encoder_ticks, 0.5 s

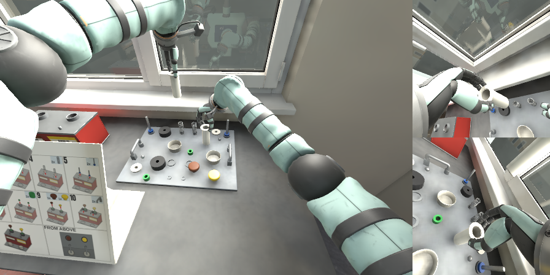R joints 88 9 -30 45 73 -83 19, 675 69 109, 0 0 -100, 70 71 0, 34, tips 13 16 104, 20 63 105, 6 62 105. L joints 125 38 -101 44 118 -91 85, 721 177 296, 0 -1 -100, -89 -45 0, 34, tips 13 -16 104, 21 -62 105, 6 -63 105. Torso joints 183. Base. Head 6 30. Camera 193 10 487, 74 9 -67, 10 -99 -2
3054,2145,1705,2564,2876,1102,2260,34,13,16,104,20,63,105,6,62,105,3473,2485,904,2548,3390,1016,3015,34,13,-16,104,21,-62,105,6,-63,105,183,0,0,2048,2116,2390

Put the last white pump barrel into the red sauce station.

3166,2186,1767,2551,2970,950,2305,19,14,36,99,19,52,103,5,52,102,3473,2485,904,2548,3390,1016,3015,19,16,-36,99,19,-50,102,5,-52,102,183,0,0,2048,2116,2390
